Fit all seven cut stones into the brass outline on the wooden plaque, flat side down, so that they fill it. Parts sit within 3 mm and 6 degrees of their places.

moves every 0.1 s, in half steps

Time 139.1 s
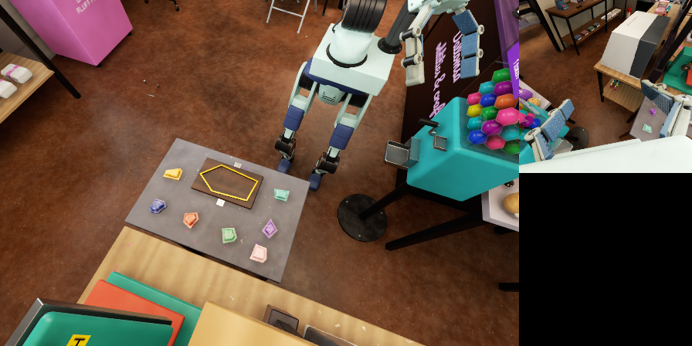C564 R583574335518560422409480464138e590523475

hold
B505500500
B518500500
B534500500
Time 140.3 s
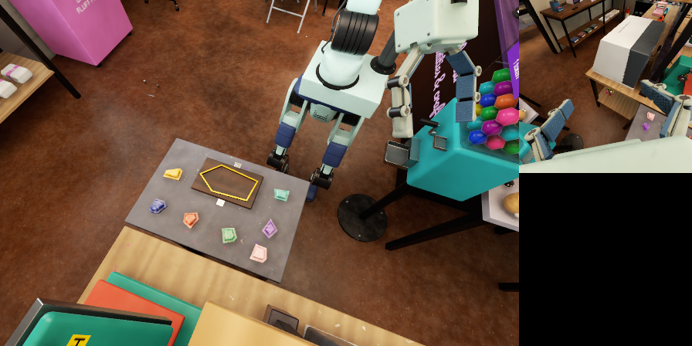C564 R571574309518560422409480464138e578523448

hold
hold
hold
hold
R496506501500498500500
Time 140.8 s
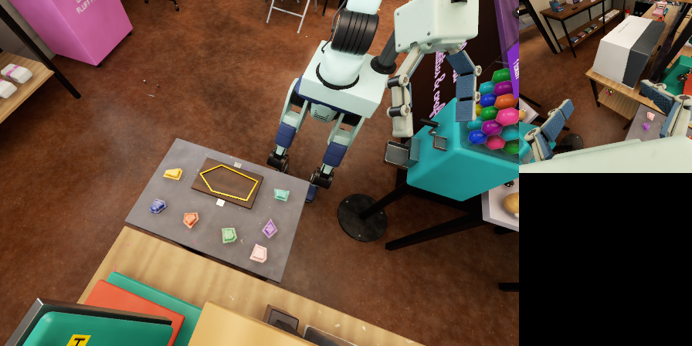C564 R571574309518560422409480464138e578523448

R491516504501494498488
R479540507503486497500
R466564511505478497476
R454584514505472497500
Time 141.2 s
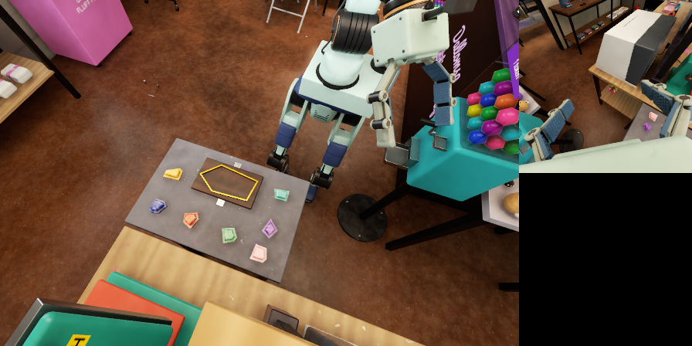C564 R566583310526561426413482455138e573522444

R450592515506468495465
R447598516507466496500
R446600516507466498460
R448598514507466498460
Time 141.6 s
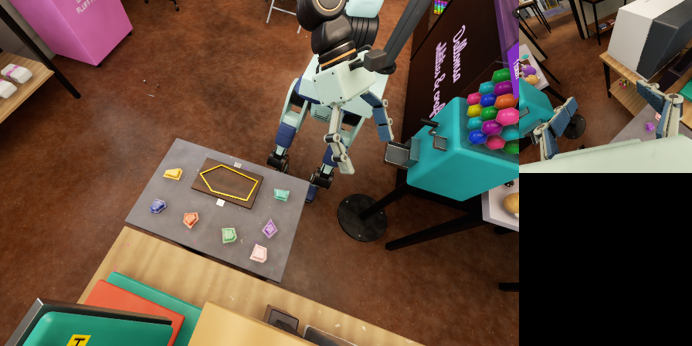C564 R555604313546563437426487434119e566518422

R447598516508466500460
R446598516508466500500
R446598516506466500477
R446600514508466500500
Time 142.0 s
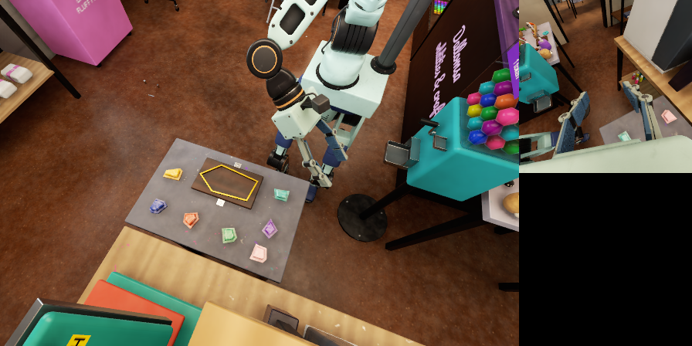C564 R543625317560566455446492416073e557524388

R448602514508466500483
R450602515508466500500
R450602515508468502482
R454602514508470502500
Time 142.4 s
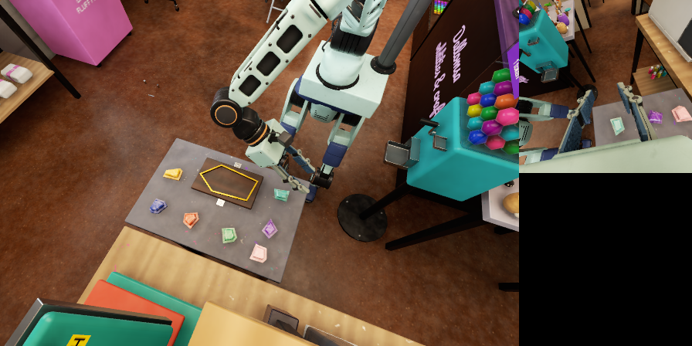C564 R532648320570568476470498405050e543542365

R463592512505476504489
R477570508503484503500
R486546504501492502500
R495524503
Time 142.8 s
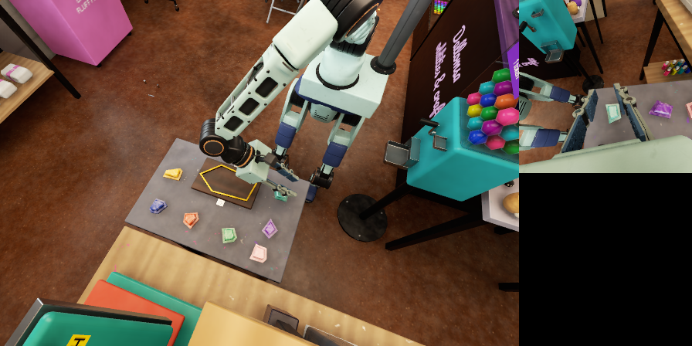C564 R526663322572569488484500401039e534555356

R498510499
hold
hold
hold
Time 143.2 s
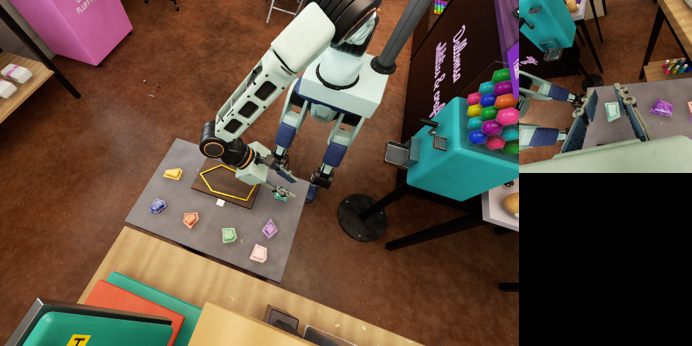C564 R526665322571569488483500401039e534556355

R500504500
R498508499
R494518498e499514489
R492528498499500502500
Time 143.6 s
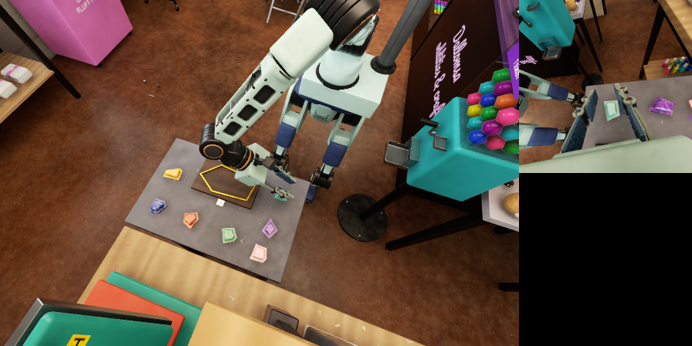C564 R525668322571570488483500401039e534557354

R492538498
R492542498
R494538498
R500532500500500500493
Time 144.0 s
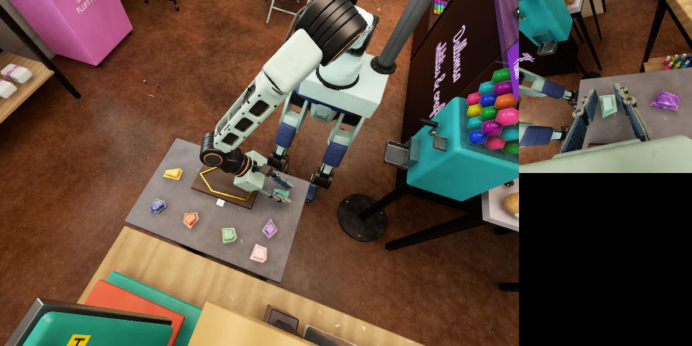C564 R524676321571570488484500401039e531563352

R500522500
R500512500
hold
hold
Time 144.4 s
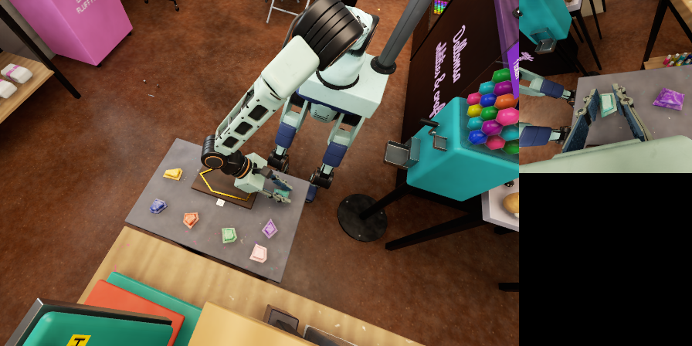C564 R524678321571570488484500401032e530565351

hold
R498500499500500500487
hold
R500500500
hold
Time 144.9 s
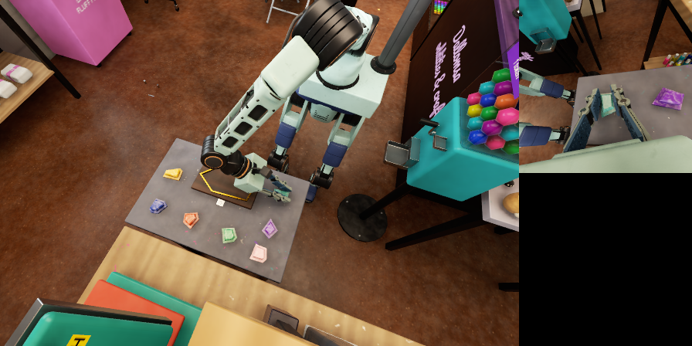C564 R524678321571570488484500401024e530565351

hold
R500500500500500500494
hold
hold
